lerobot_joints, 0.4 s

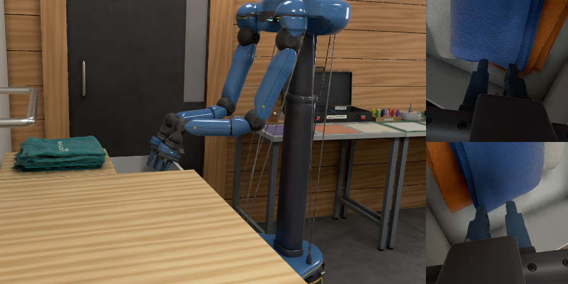R joints -18 14 74 -8 -65 -70, 588 -79 746, 41 0 -91, 91 0 41, 24. L joints -18 14 76 -8 -67 -71, 587 80 752, 41 0 -91, -91 0 -41, 24. Torso joints 677. Base. Camera 1050 2068 1384, -32 -92 -23, -95 32 4
{"right_j1.pos": -18.3, "right_j2.pos": 13.8, "right_j3.pos": 74.3, "right_j4.pos": -8.3, "right_j5.pos": -65.2, "right_j6.pos": -69.7, "right_grip.pos": 26, "left_j1.pos": -18.0, "left_j2.pos": 13.5, "left_j3.pos": 75.8, "left_j4.pos": -7.6, "left_j5.pos": -66.5, "left_j6.pos": -70.5, "left_grip.pos": 25, "t1.pos": 677.1, "forward.pos": 0.0, "left.pos": 0.0, "turn_left.pos": 0.0}

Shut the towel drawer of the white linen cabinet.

{"right_j1.pos": -18.7, "right_j2.pos": 9.6, "right_j3.pos": 86.7, "right_j4.pos": -8.9, "right_j5.pos": -70.8, "right_j6.pos": -70.2, "right_grip.pos": 26, "left_j1.pos": -18.6, "left_j2.pos": 9.6, "left_j3.pos": 87.3, "left_j4.pos": -8.5, "left_j5.pos": -71.6, "left_j6.pos": -70.8, "left_grip.pos": 25, "t1.pos": 677.0, "forward.pos": 0.0, "left.pos": 0.0, "turn_left.pos": 0.0}
